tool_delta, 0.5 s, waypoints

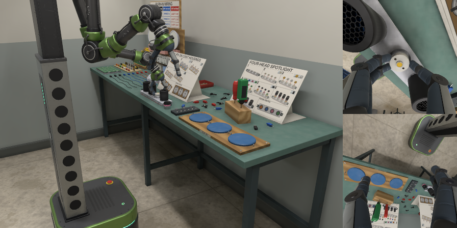R -34 252 1261, -3 99 14, -82 -10 56, 126, tips 0 -75 146, 12 74 147, -12 74 147. L -95 530 1875, 0 100 0, 97 0 -22, 36, tips 0 27 145, 12 -26 146, -12 -25 146. Base. Camera 1380, -1 34 94, 100 2 0

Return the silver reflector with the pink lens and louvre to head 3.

R499500500t500500500i500500500m500500500 L501500501500500500518t500508499i500491500m500490500 B499500500
